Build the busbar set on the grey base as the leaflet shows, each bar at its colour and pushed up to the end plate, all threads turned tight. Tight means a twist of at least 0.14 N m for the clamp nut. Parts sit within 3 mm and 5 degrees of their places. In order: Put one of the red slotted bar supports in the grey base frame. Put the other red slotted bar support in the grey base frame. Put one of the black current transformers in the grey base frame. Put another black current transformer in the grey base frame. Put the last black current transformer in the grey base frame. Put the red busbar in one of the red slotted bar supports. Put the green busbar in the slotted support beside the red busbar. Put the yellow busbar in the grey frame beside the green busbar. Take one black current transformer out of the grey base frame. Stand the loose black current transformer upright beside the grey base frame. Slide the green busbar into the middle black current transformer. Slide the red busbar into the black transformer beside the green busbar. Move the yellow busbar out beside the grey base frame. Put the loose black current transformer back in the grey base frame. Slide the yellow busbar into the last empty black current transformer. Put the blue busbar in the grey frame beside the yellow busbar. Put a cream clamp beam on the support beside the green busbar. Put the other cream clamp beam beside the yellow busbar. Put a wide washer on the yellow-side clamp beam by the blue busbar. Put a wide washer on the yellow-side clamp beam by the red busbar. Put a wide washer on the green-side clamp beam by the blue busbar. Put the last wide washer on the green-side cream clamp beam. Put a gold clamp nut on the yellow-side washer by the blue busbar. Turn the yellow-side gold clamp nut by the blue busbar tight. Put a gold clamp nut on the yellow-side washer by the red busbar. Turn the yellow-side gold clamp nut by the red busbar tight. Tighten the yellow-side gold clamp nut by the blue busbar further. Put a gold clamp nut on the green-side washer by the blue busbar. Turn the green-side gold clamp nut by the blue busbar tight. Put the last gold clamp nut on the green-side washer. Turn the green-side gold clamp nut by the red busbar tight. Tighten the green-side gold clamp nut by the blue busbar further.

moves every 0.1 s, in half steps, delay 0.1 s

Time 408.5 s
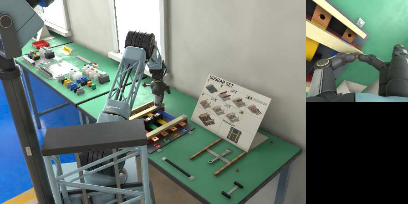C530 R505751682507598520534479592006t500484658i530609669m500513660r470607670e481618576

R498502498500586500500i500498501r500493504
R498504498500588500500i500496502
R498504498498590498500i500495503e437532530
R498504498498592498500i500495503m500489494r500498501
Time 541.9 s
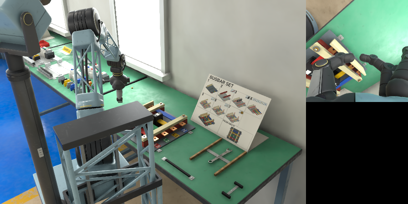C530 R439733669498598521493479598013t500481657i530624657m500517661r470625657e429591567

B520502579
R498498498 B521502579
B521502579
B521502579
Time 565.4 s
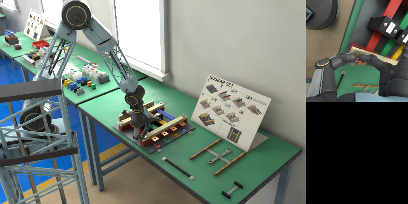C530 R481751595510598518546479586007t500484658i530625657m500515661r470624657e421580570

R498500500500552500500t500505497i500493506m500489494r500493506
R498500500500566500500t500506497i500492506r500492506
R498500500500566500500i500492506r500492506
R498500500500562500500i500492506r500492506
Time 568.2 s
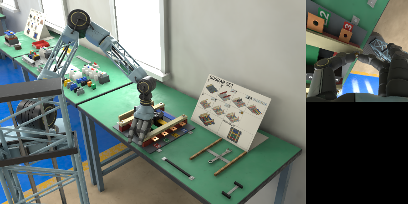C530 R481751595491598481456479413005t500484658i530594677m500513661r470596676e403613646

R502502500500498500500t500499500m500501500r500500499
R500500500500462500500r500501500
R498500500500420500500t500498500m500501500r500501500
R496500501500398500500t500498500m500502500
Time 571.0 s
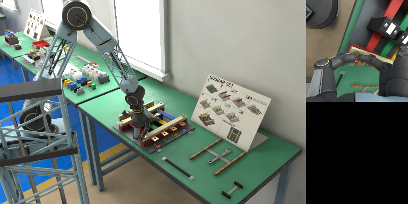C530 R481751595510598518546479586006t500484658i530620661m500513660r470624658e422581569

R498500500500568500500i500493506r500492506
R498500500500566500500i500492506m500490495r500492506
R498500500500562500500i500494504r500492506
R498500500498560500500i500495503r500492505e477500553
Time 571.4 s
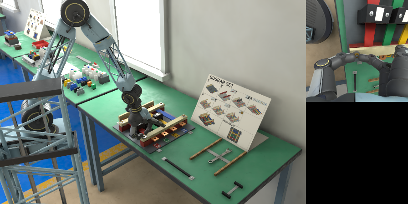C530 R481751595518598511583479551006t500484657i530611668m500513660r470612667e417580580

R498500500498558500500t500505497i500496503r500492505
R498500500500558500500i500494503r500492505e480504551
R498500500500558500500i500495503r500492504e480506551
R498500500498558500500i500498501e479508555
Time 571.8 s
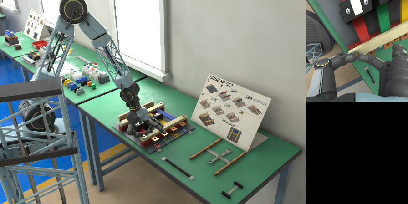C530 R481751595520598504596479516006t500484657i530605672m500513660r470604672e414580588

R498500502498558500500t500505498i500496502r500496502
R498500502498558500500i500497502m500489494r500495502e479514559
R498502502498558498500
R500502500500558498500i500498501
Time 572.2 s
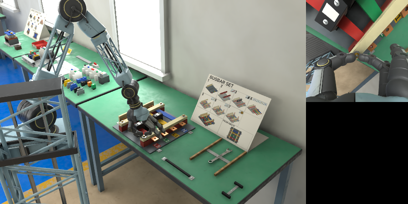C530 R481751595520598494593479469005t500484657i530602674m500513661r470596676e408583604

R500502500500562500500i500500499e477528574
R500502500498568500500
R500502500498572500500i500498501e477542586
R500502500498584500500i500495502
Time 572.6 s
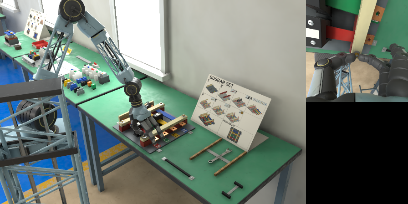C530 R481751595515598486571479433005t500485657i530601673m500513661r470595676e404588616

R500502500498594500500
R500502500498600498500
R502502500498604498500i500498501m500489493
R502502500500604500500
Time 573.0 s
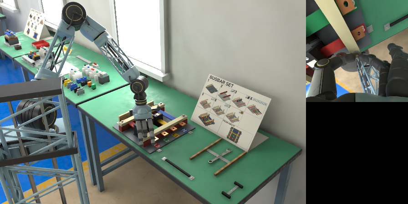C530 R481751595502598480511479403005t500484658i530596676m500513661r470595676e401601635

R502502498500596500500
R502502498500560500500
R500502500498522500500
hold
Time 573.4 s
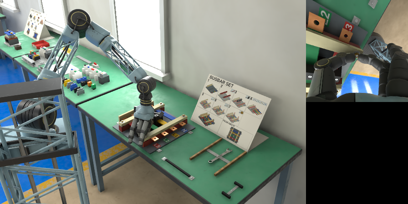C530 R481751595491598482457479412005t500484658i530594676m500513661r470595676e403612645

R500502500
R500502500500500500500t500504498m500492495
R500502500500504500500t500501499m500497498
R500502500500498500500t500499500m500501500
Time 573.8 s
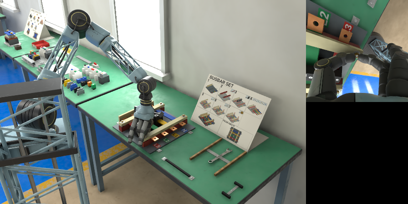C530 R481751595491598481455479413006t500484658i530594676m500513661r470595676e403613646

R500502500500460500500
R498500500500420500500t500498500m500501500
R496498501502400500500t500498500m500502500
R496500501500396500500t500497500m500503500
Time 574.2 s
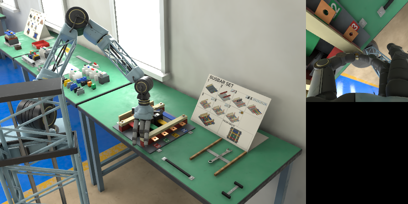C530 R481751595498598479491479403008t500483657i530594676m500514661r470595676e402609643

R498500498500398500500t500498500i500504498m500503500r500504498
R498498500500400500500i500515492r500515492
R498498498502410500500i500517491m500501499r500517491
R498498498502420500500i500516490m500500499r500516490
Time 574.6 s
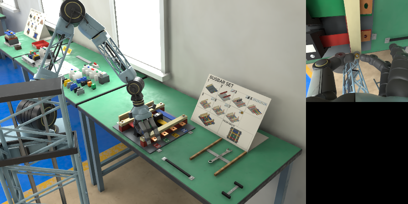C530 R481751595513598483561479424013t500481657i530603672m500517661r470604672e402594627

R500498498500426500500i500516489r500515489
R500498500500434500500i500513490r500512491
R500500500502440500500r500509493
R498500498502444502500e525478428
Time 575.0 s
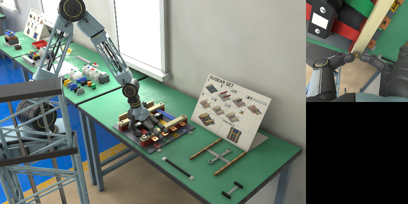C530 R481751595520598492591479465013t500481657i530622659m500517660r470622659e407585609

R500498498502444502500i500502498e520484439
R500498500502444500500e521488443
R500500498502444500500
R499500496500444500500e523492443
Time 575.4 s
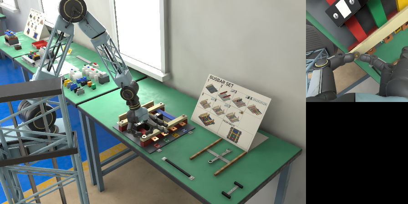C530 R481751595521598502597479511013t500481657i530624657m500517660r470624657e413581592

R500500498500444500500e518494451
R498500500502444502500e518496455
R500500498502444502500
R502500498500444500500t500502500m500498500
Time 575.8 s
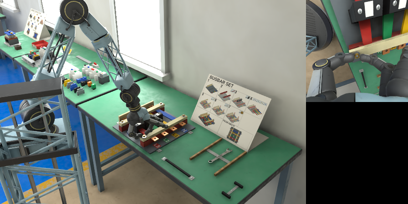C530 R481751595518598510584479550013t500481657i530625657m500517660r470624657e417580582

R502500498500440500500t500505500m500495500
R500498500502436502500
R500498498502438502500m500495500
R502500500502454500500t500500499m500499499
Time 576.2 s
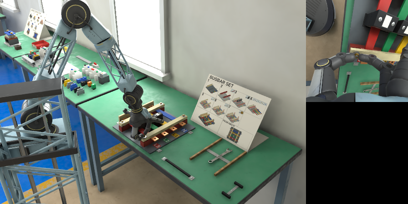C530 R481751595511598517553479582006t500484658i530625657m500514661r470624657e421580571

R502502502500478500500t500501499i500497503m500495497r500498501
R500500500500516500500t500504497i500493506m500492495r500494505
R498500500500552500500t500505497i500493506m500491495r500493506
R498500500500568500500t500506497i500492506r500492506
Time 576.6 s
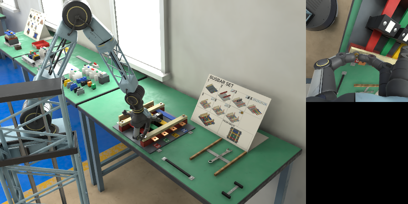C530 R481751595512598517554479581006t500484658i530620661m500513660r470621660e422580570

R498500502500566500500i500492506m500490495r500492506
R498500502500562500500i500492506r500492506
R498500502500560500500i500492505r500492505e478502551
R498500502498558500500i500492505r500492505e480502549
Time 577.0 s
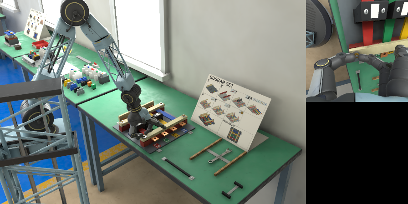C530 R481751595519598509588479542006t500484658i530610669m500513660r470610669e416580583

R498500502498558500500i500492505r500492505
R498500502500558500500i500492505r500492505e477508557
R498500502500558500500e479510555
R498500500500560500500e479512557
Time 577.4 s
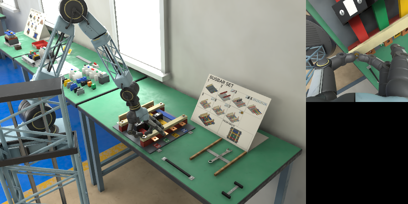C530 R481751595521598502598479507006t500484658i530601674m500513660r470601674e413581591

R498500502498560500500e479514559
R498500502498558500500
R498502502498558498500e477522568
R498502500498564498500
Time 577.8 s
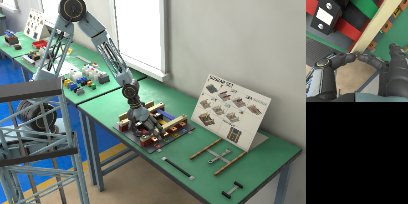C530 R481751595519598491589479459006t500484658i530599675m500513661r470599675e407585607

R500502500500568500500
R500502500500572500500
R500502500498584500500
R500502500498594500500
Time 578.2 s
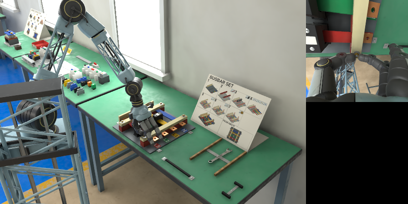C530 R481751595511598483554480418005t500484658i530599675m500513661r470599675e403593624

R500502500498600500500
R502502500498604500500
R502502500498606500500
R502502500498598498500
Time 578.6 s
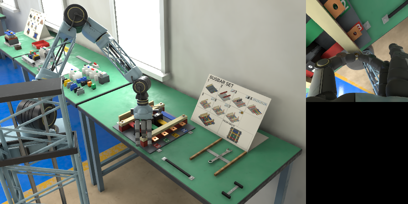C530 R481751595498598479492479403005t500484658i530599675m500513661r470599675e402604638

R500502500500560498500
R500502500500522500500
hold
hold
